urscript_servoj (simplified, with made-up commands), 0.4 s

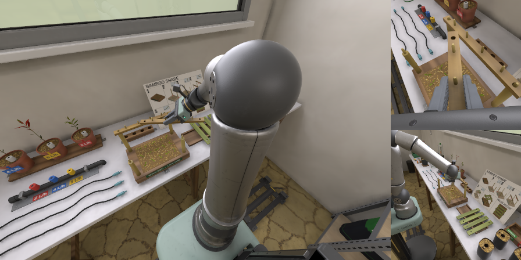R joints 27 3 -1 124 59 67 59, 449 -18 251, 38 69 -61, 88 -48 0, 21. Torso joints 470. Base. Camera 0 108 661, 58 -36 -73, -53 -85 0
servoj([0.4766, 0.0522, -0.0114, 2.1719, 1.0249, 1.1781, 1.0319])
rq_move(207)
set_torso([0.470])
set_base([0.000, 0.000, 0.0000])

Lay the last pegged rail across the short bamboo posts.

servoj([0.3996, 0.0616, 0.0587, 2.2181, 0.9582, 1.2530, 0.9053])
rq_move(228)
